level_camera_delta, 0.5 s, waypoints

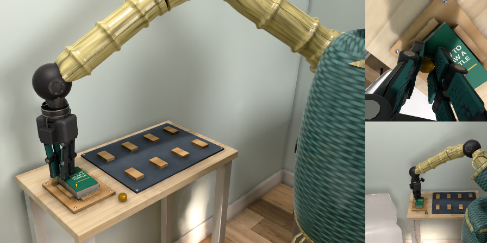R -294 497 812, 0 100 0, 96 0 -29, 17. Camera 551, 1 40 92, 100 -3 0

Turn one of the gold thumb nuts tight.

R500499499500487500515
